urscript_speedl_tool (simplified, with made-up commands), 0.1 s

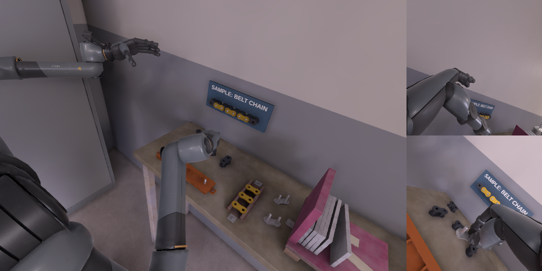R 67 470 542, 21 92 32, 28 -37 88, 0, tips 17 39 123, 24 51 124, 6 56 124, -13 42 57. L -202 203 752, 82 19 -54, -57 39 -73, 96, tips 17 13 122, 29 -106 123, 6 -107 125, -18 -107 121. Base. Camera 568, 6 60 80, 99 -10 0

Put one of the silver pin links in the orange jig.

right: speedl(in_tool([0.115, -0.047, -0.005, 0.34, 0.01, 0.58]), a=5)
right: rq_move(255)
right: set_thumb([0.000, 0.000, 0.000])
right: set_index([0.000, 0.000, 0.000])
right: set_middle([0.000, 0.000, 0.000])
right: set_ring([0.000, 0.000, 0.000])
left: speedl(in_tool([0.000, 0.000, 0.000, 0.00, 0.00, 0.00]), a=5)
left: rq_move(0)
left: set_thumb([0.000, 0.000, 0.000])
left: set_index([0.000, 0.000, 0.000])
left: set_middle([0.000, 0.000, 0.000])
left: set_ring([0.000, 0.000, 0.000])
set_base([0.000, 0.000, 0.00])
